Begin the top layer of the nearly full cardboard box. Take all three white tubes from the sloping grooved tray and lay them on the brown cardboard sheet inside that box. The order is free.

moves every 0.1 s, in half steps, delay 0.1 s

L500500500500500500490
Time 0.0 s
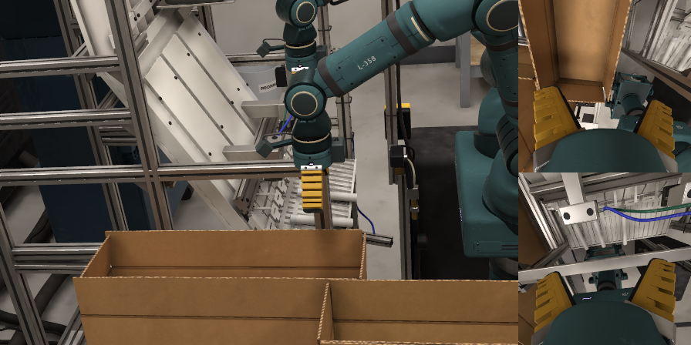C530 R502684645500600500516500599087e574609680 L502690548500600500516500599087e577604538

L509506511499500502500
L522514526499500504479
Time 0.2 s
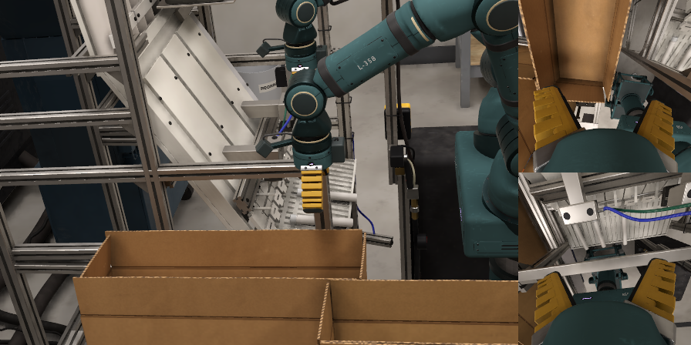C530 R502684645500600500516500599087e574609680 L502690548500600500516500599087e577604538

L538524545498500509500
L551534561497498513477
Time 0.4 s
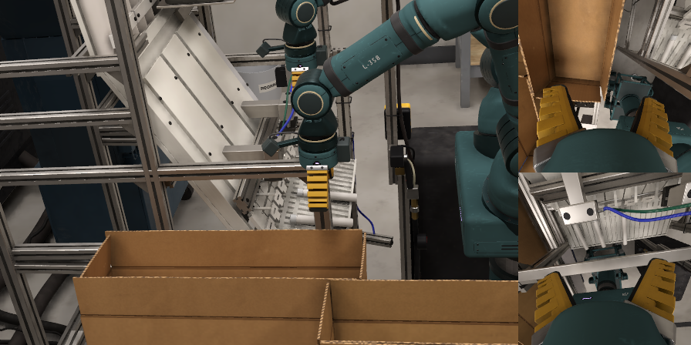C530 R502684645500600500516500599087e574609680 L505692552498600499516501599070e579603538

L556540573497498513500
L555542580497498513488
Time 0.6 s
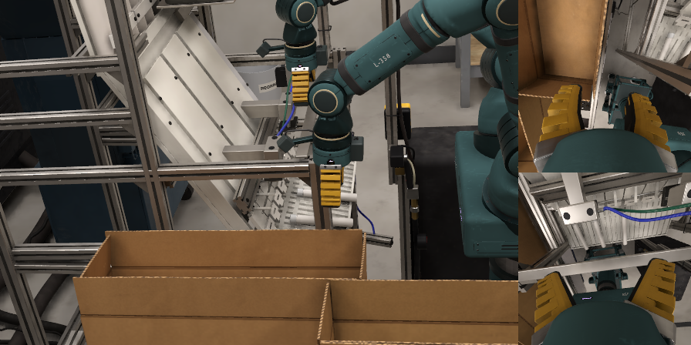C530 R502684645500600500516500599087e574609680 L511696559493600498515504599057e582602539

L547544581497498513500
L541548584496498515500
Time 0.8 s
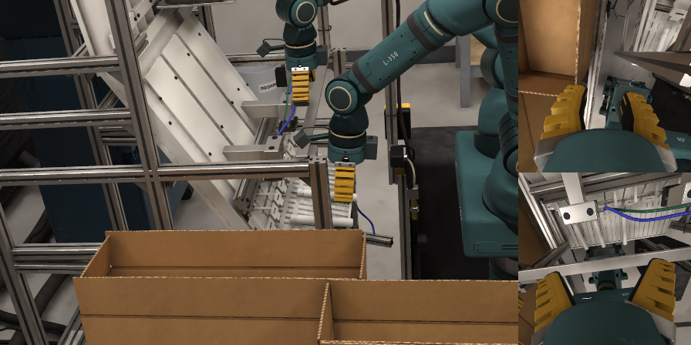C530 R502684645500600500516500599087e574609680 L517701568488599496514506599047e583602540

L533550585498496514500
L525554589498494514500
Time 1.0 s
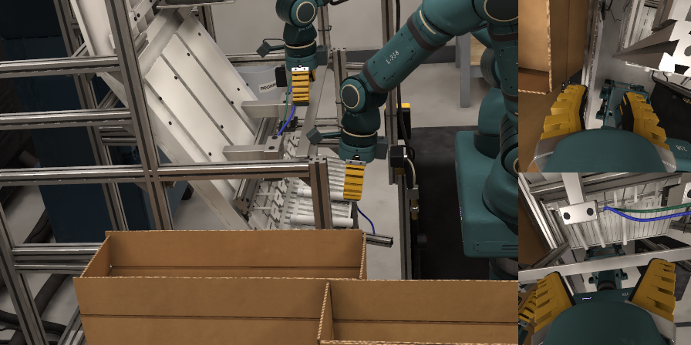C530 R502684645500600500516500599087e574609680 L521706578482598494513509599047e581602542

L516560587501494514500
L506564583503496515500
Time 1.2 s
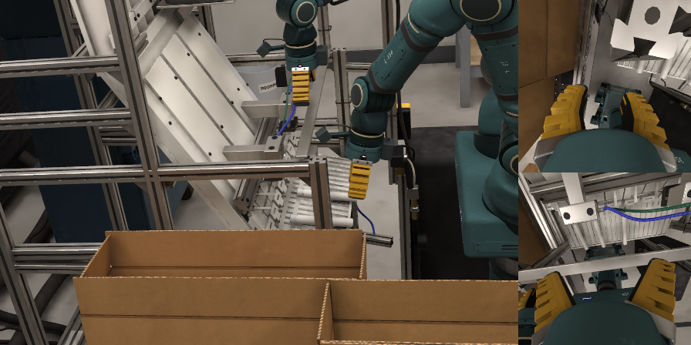C530 R502684645500600500516500599087e574609680 L523712588477597493511510599047e574602547

L500570575503494515500
L496578570504494517500
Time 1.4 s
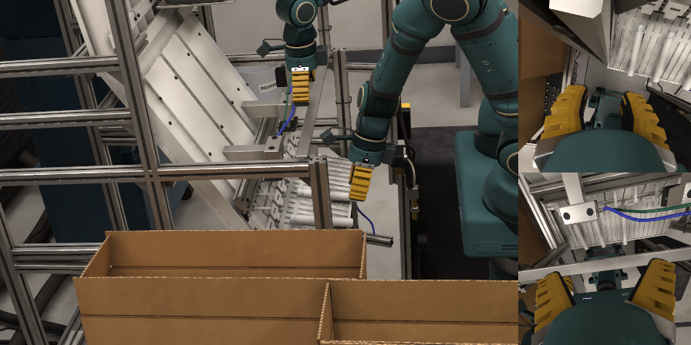C530 R502684645500600500516500599087e574609680 L523720597471596493509510599047e565604554

L492582559507496519500
L492584550510498519500e416562576
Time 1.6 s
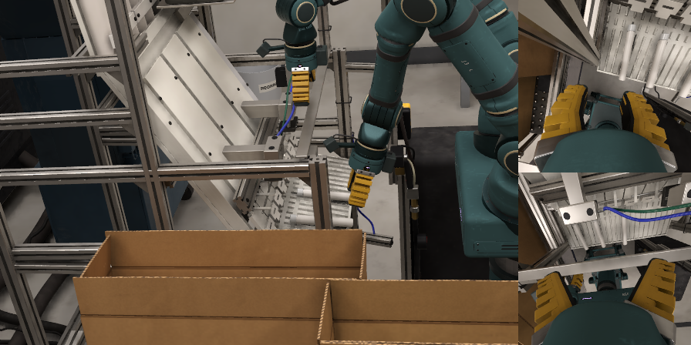C530 R502684645500600500516500599087e574609680 L523729604466594494507509599047e556608566

L490588544512498520500
L485586537512496520500
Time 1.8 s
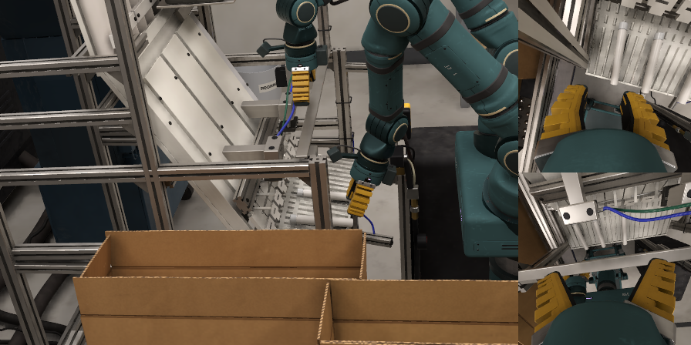C530 R502684645500600500516500599087e574609680 L522739609459591497506506600047e547615575

L483576527510498516500
L479560516507498511500
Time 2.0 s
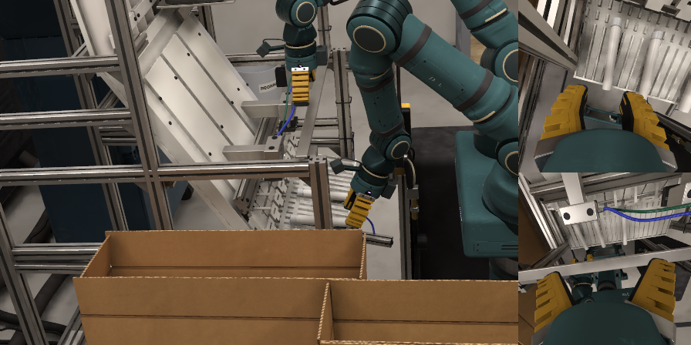C530 R502684645500600500516500599087e574609680 L521748613453588500505502600047e537624581

L481536505
L488516498
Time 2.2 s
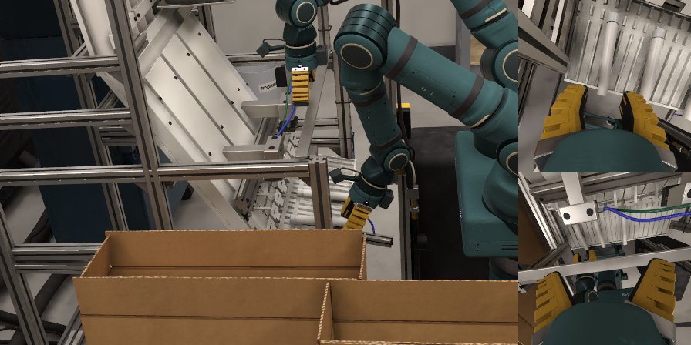C530 R502684645500600500516500599087e574609680 L519754615450587502504500600047e531632583

L496502499
hold
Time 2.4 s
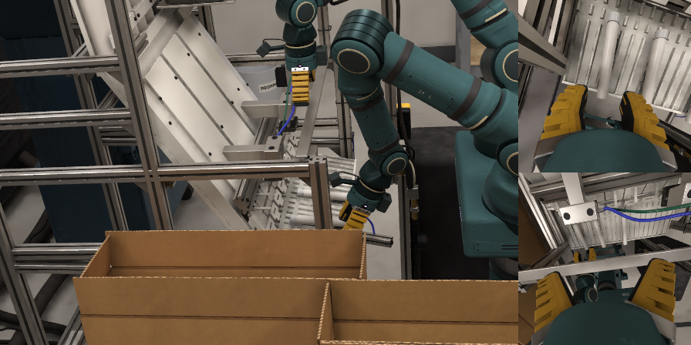C530 R502684645500600500516500599087e574609680 L518755615450587502504500600047e529634583

hold
L484510500500500503500
L472522500e488520505
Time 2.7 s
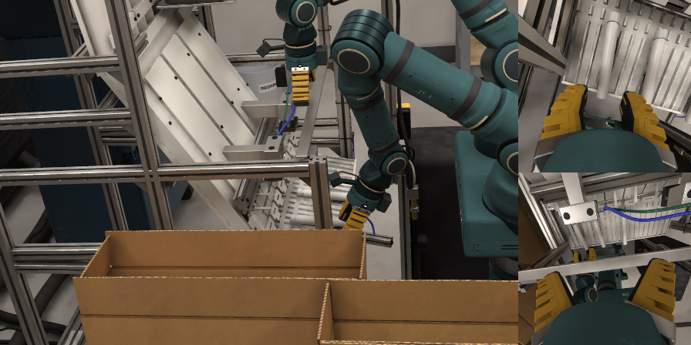C530 R502684645500600500516500599087e574609680 L518755615450587502504500600047e529635583

L466534500e481530505
L469536503500502503500e472542492
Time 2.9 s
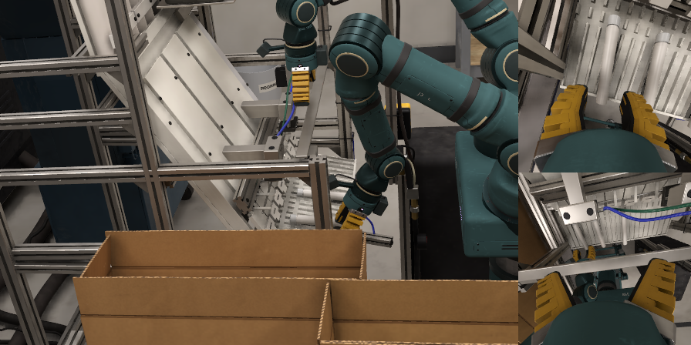C530 R502684645500600500516500599087e574609680 L515757615449586502504500600047e528637584

L479536500e472544484
L490528499e479534485
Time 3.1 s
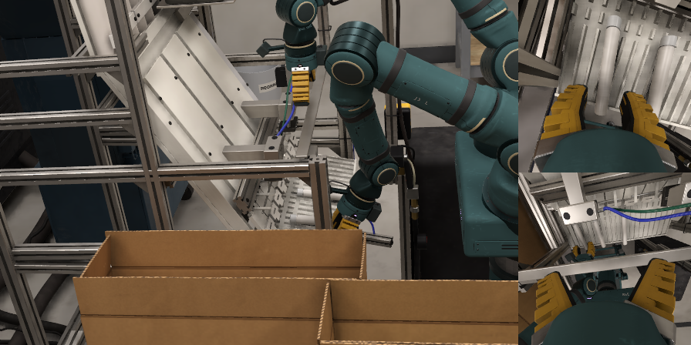C530 R502684645500600500516500599087e574609680 L511761615448586502504500600047e525641583

L496514499
hold
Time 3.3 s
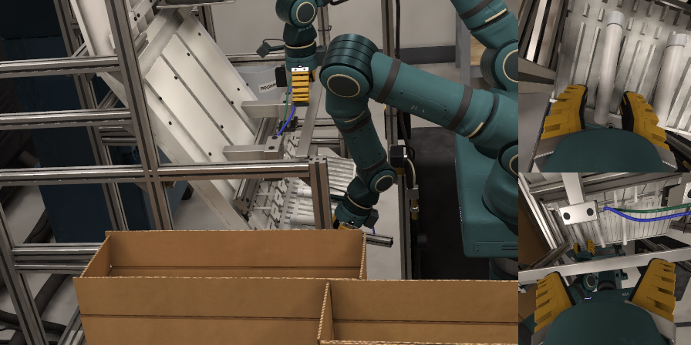C530 R502685645500600500516500599087e574609680 L510765615448586502505500600047e522646582

L500500500
L500500500500500500465
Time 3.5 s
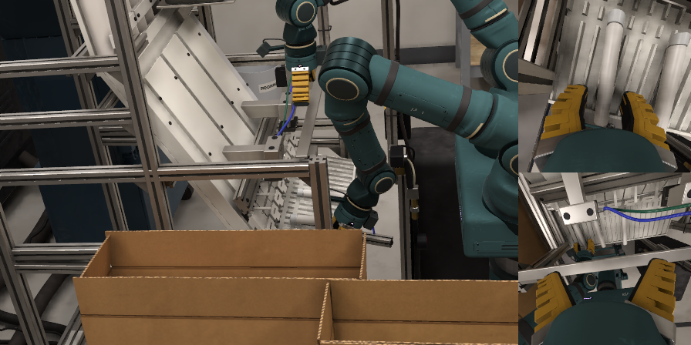C530 R502684645500600500516500599087e574609680 L510765615448585502505500600047e522646582

hold
hold
hold
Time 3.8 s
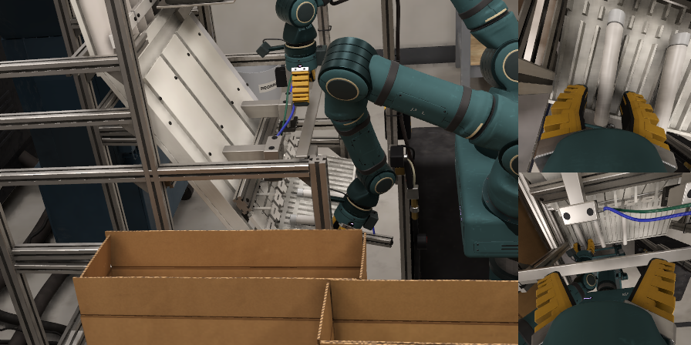C530 R502684645500600500516500599087e574609680 L510765615448585502505500600047e522646582

hold
hold
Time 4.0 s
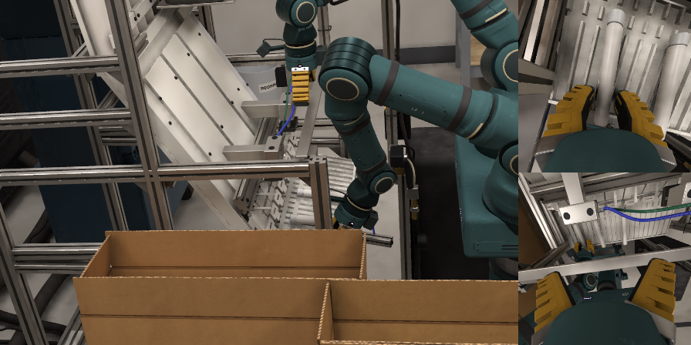C530 R502684645500600500516500599087e574609680 L510765615448585502505500600021e522646582

hold
hold
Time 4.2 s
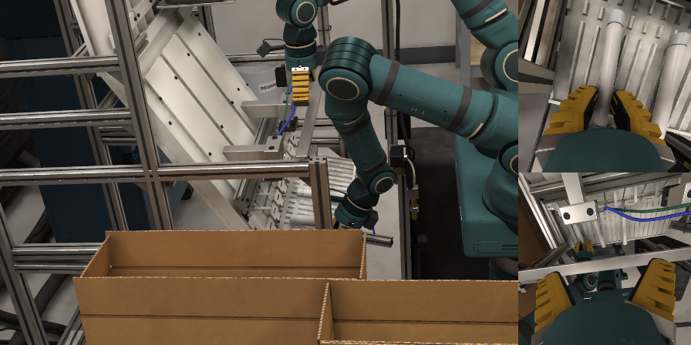C530 R502684645500600500516500599087e574609680 L510765615448585502505500600019e522646582

L508480499500500497500
L523456498498498493500
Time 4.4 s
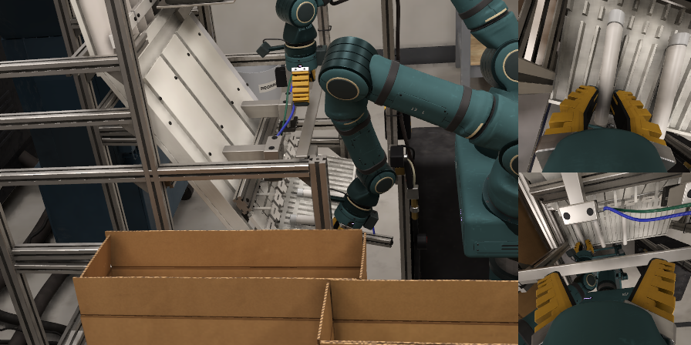C530 R502684645500600500516500599087e574609680 L510765615448586502504500600019e522646582

L544436495494496485500
L559426492490494478500
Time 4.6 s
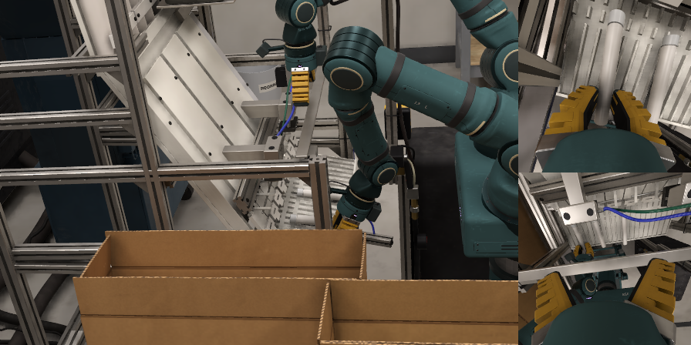C530 R502684645500600500516500599087e574609680 L513758614451587501503501600019e525641581

L566422487488492474500
L570422485486492470500
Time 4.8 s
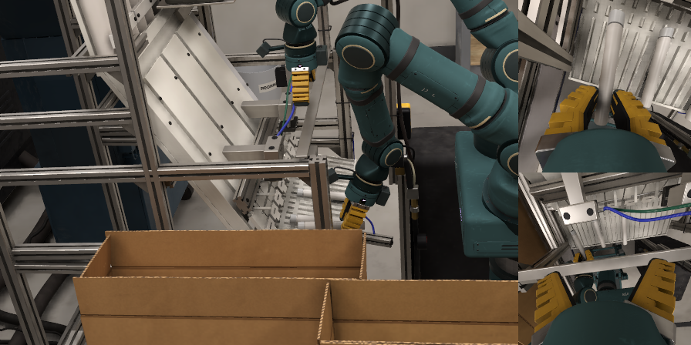C530 R502684645500600500516500599087e574609680 L520750613459591496502505600019e531631580

L572420479484490469500
L569420474486490470500
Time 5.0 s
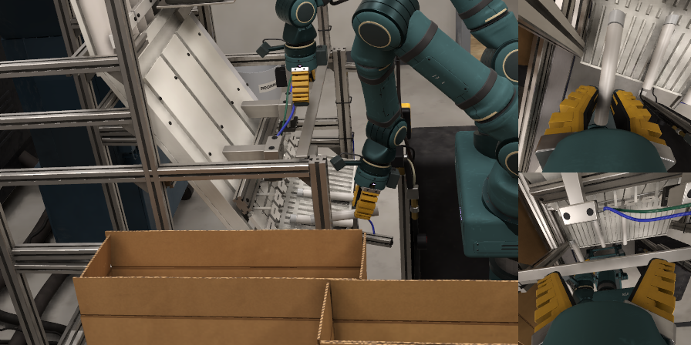C530 R502684645500600500516500599087e574609680 L528741612470595490499510600019e540621578

L561418465486492470500
L553418456486492470500
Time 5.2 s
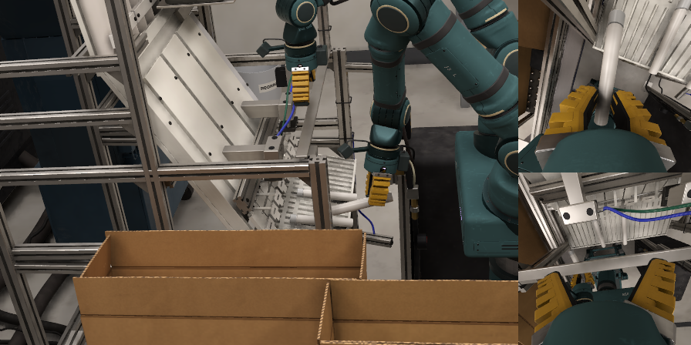C530 R502684645500600500516500599087e574609680 L535732608480597485497515599019e548614574

L539418447488490474500
L524420437488492480500
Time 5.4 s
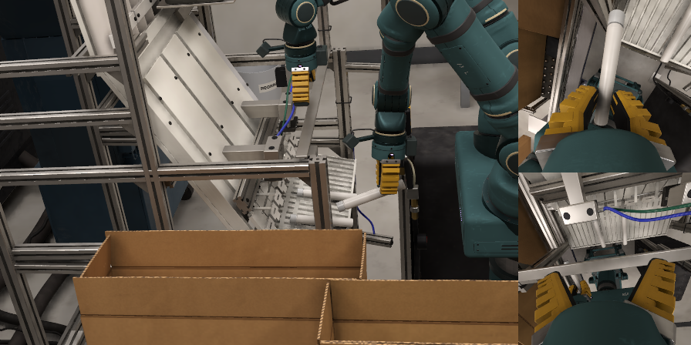C530 R502684645500600500516500599087e574609680 L541723603491598480496520598019e555609565

L505424426492494485500
L486430420492496491500
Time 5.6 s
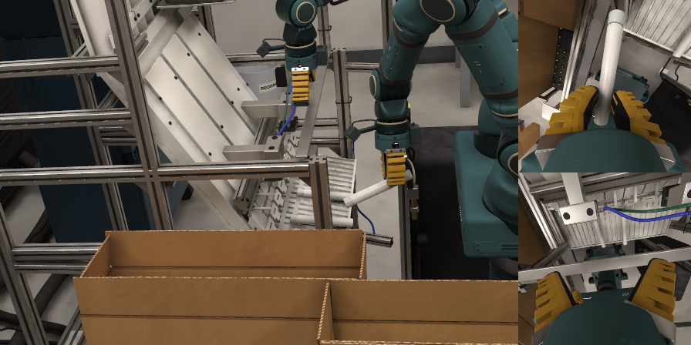C530 R502684645500600500516500599087e574609680 L543714596497597477494523597019e563605557

L464436418
L451446422
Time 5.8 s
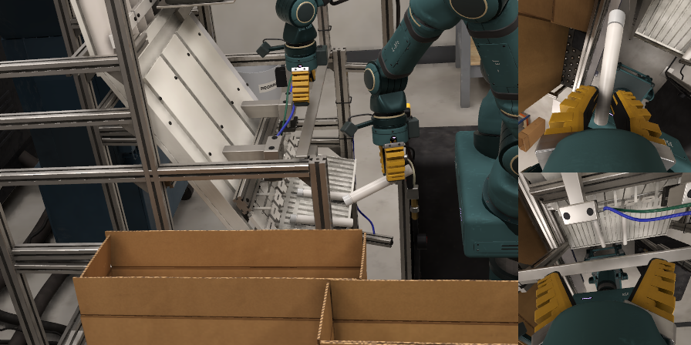C530 R502684645500600500516500599087e574609680 L540706587500597475494525597019e573602549

L435454425497502503500
L426462430499504507500
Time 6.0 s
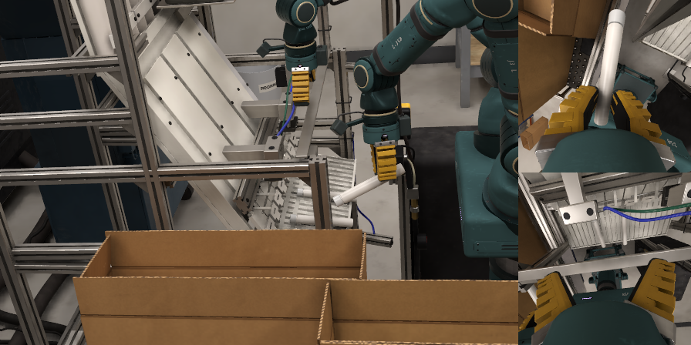C530 R502684645500600500516500599087e574609680 L534701579500597475494525597019e580601545

L416472435501504508500
L411482441502506510500
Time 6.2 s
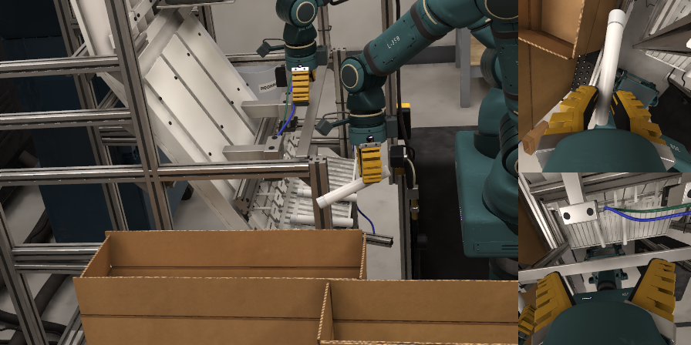C530 R502684645500600500516500599087e574609680 L526697571497597475495525597019e583601542

L404488443504508511500
L403494447504508511500
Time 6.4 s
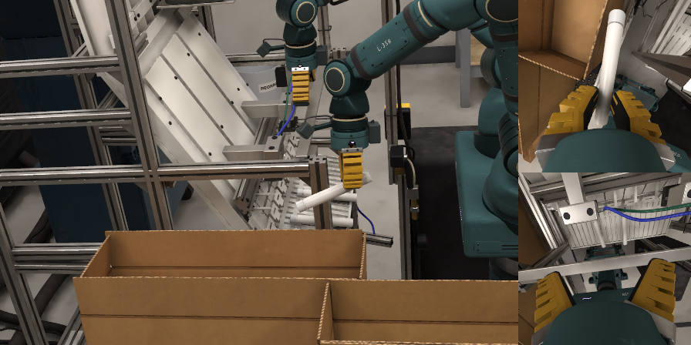C530 R502684645500600500516500599087e574609680 L516695565494597476496523597019e582602541

L401502451504508511500
L400510458504508511500
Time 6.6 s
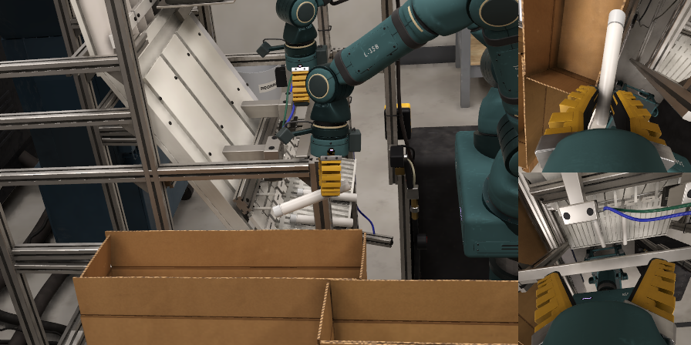C530 R502684645500600500516500599087e574609680 L505695559489597479498521598019e578603541

L397514461504508511500
L399520465505508509500
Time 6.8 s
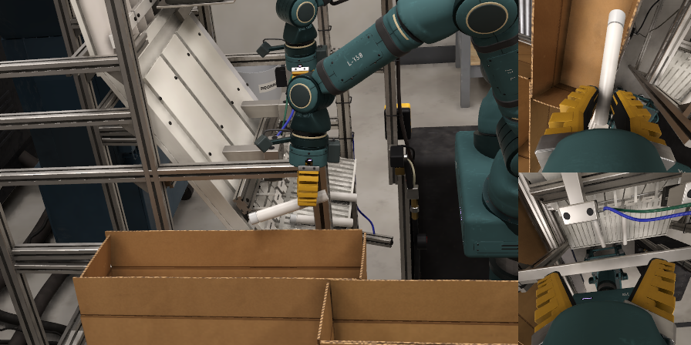C530 R502684645500600500516500599087e574609680 L494696554485597481500520598019e572605540

L399524468505508509500
L397528471505508509500
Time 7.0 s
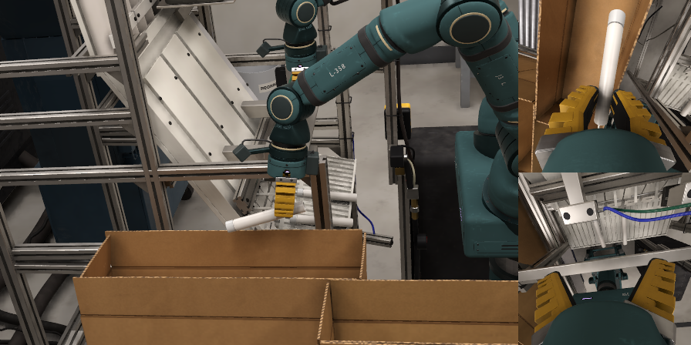C530 R502684645500600500516500599087e574609680 L484698551482597483503518598019e565608540

L394534474505508509500
L397536479505508509500
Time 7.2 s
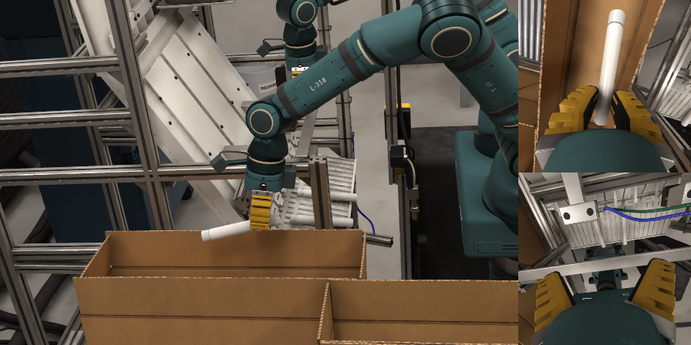C530 R502684645500600500516500599087e574609680 L472701547479597486505516599019e557612539

L398538485505508509500e428562489
L397540486505508509500
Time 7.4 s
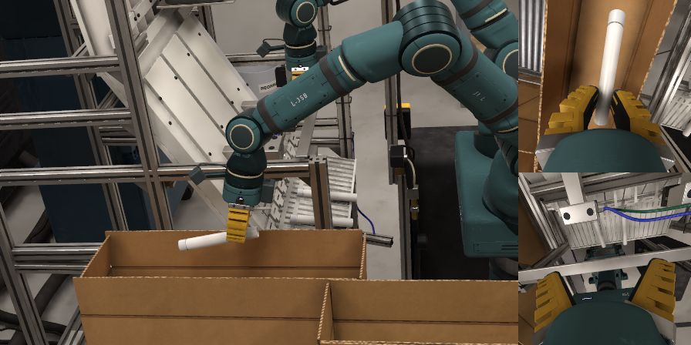C530 R502684645500600500516500599087e574609680 L461705545475596488508514599019e550618539

L397544489505508509500
L397546495505508509500
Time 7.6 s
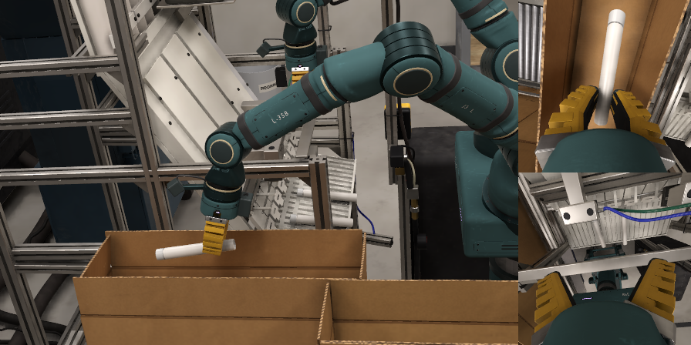C530 R502684645500600500516500599087e574609680 L450709543472596491510512599019e542626537

L403550500504508511500
L412554499502506510500
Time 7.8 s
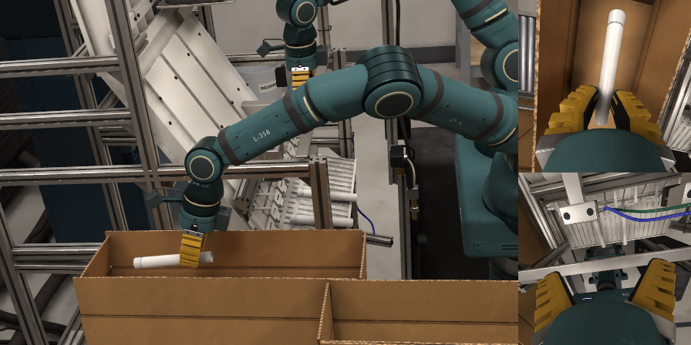C530 R502684645500600500516500599087e574609680 L439714543469595494513511599019e534634538

L429558498502506507500
L449560499503504505500
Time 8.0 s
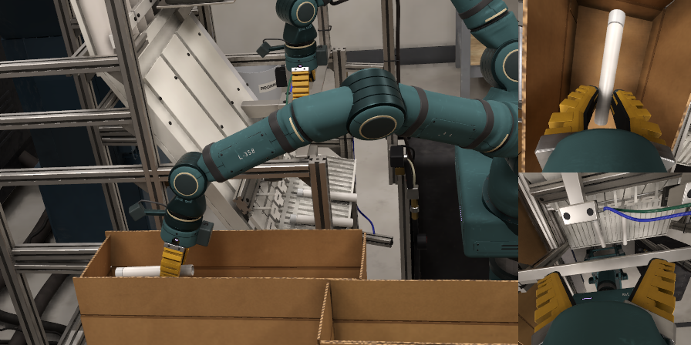C530 R502684645500600500516500599087e574609680 L430720542467594495515510598019e527644539

L470558498
L484552497
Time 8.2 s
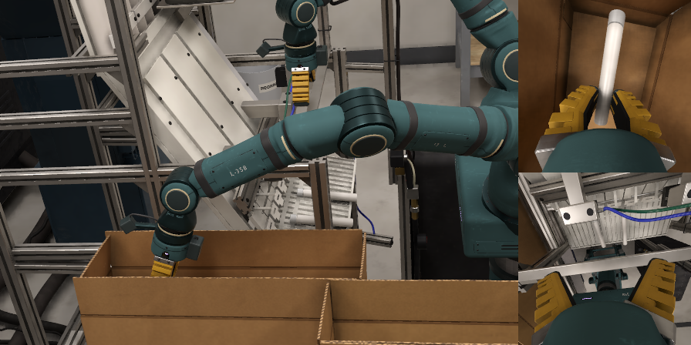C530 R502684645500600500516500599087e574609680 L425726542465594497516509598019e523652540

L494540498
L498526499
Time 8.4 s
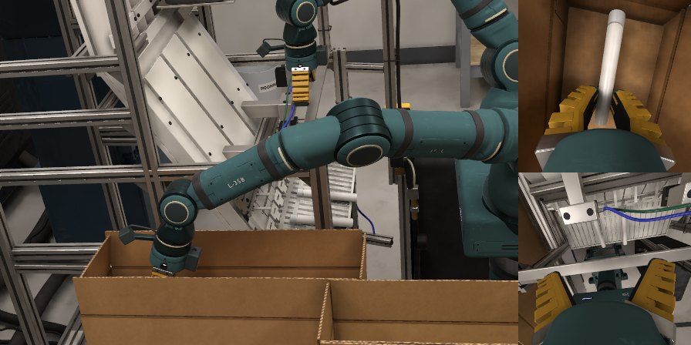C530 R502684645500600500516500599087e574609680 L424732542465594497516509598019e521657540

L500512500
hold
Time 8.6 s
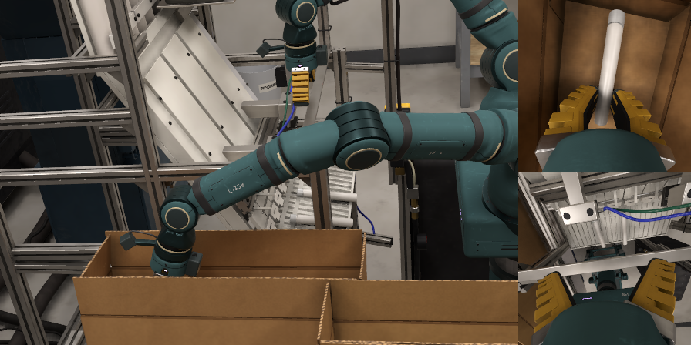C530 R502684645500600500516500599087e574609680 L424734542465593497516510598019e520659540

hold
L500502500
L500504500500500500510
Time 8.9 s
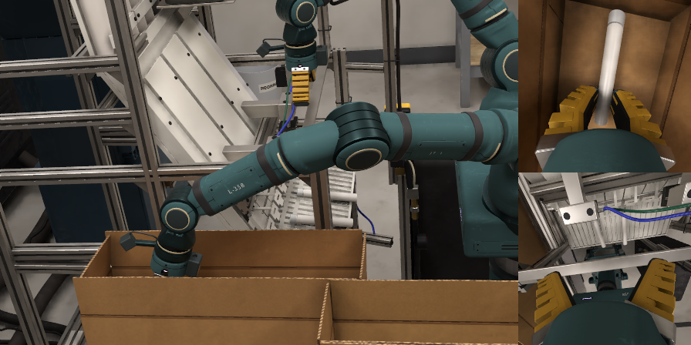C530 R502684645500600500516500599087e574609680 L424734542465593497516510598019e520659540

L500504500500500500507
hold
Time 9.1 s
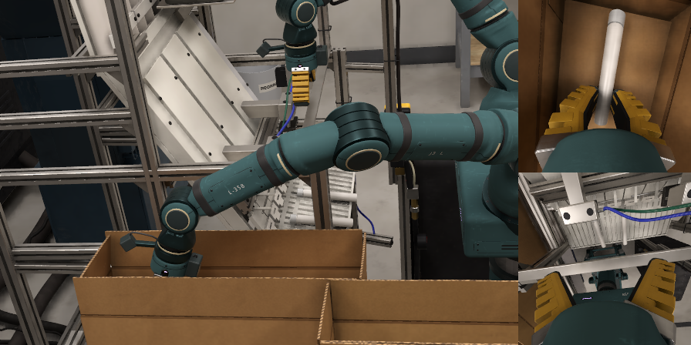C530 R502684645500600500516500599087e574609680 L424734542465593497516510598019e520659540

hold
L500500500500500500511
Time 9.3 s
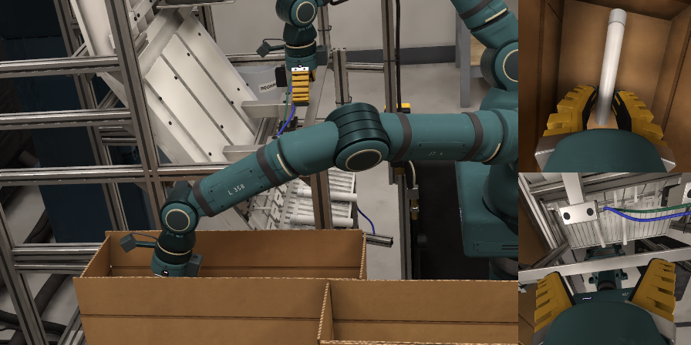C530 R502684645500600500516500599087e574609680 L424734542465593497516510598025e520659540

hold
hold
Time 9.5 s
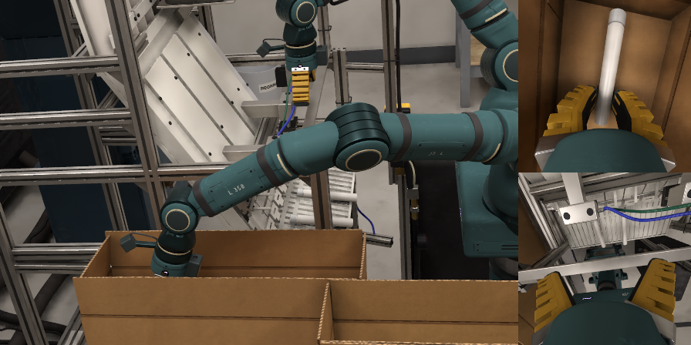C530 R502684645500600500516500599087e574609680 L424734542465593497516510598025e520659540

hold
hold
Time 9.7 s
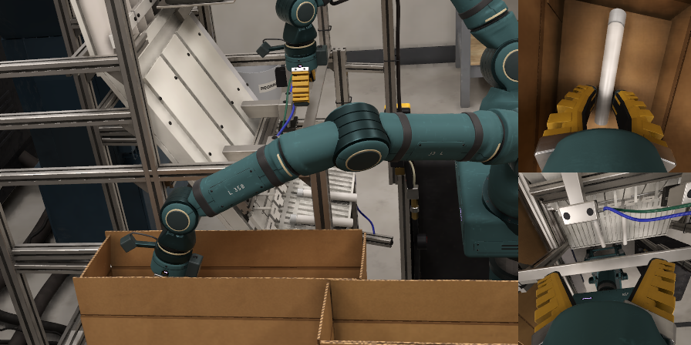C530 R502684645500600500516500599087e574609680 L424734542465593497516510598034e520659540

hold
hold
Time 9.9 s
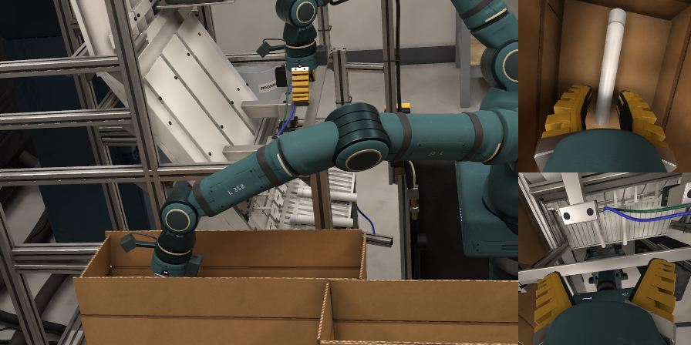C530 R502684645500600500516500599087e574609680 L424734542465593497516510598037e520659540

hold
L507478501
L519454503
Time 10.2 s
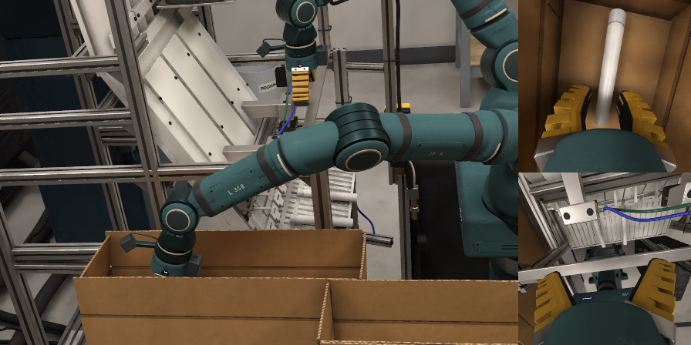C530 R502684645500600500516500599087e574609680 L424734542465594497516510598037e520659540

L540434502498502499500
L560430500498502496500
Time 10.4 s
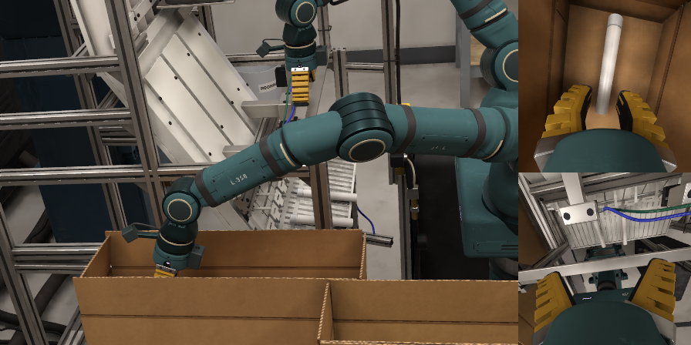C530 R502684645500600500516500599087e574609680 L427728542465593496516510598037e522654539

L575432498
L586438497500500494500e567414476
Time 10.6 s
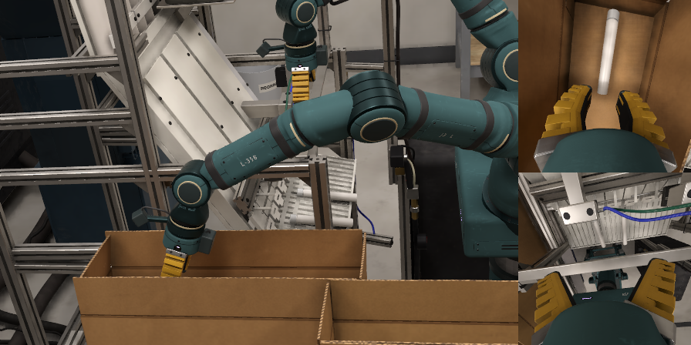C530 R502684645500600500516500599087e574609680 L434720542465594496517510598037e527645538

L595442499
L595450502500502494500
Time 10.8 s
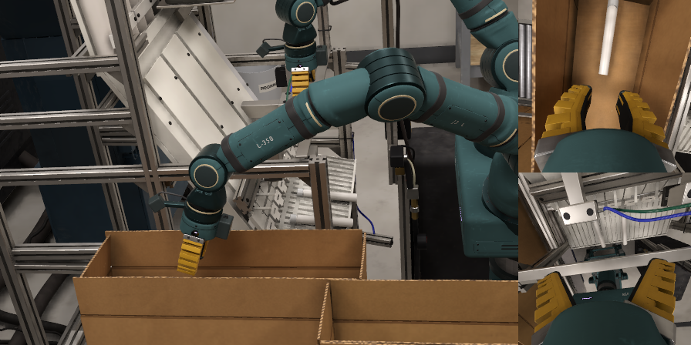C530 R502684645500600500516500599087e574609680 L444713542467594496517510598037e535635536

L596456504498502493500
L601462507498500493508
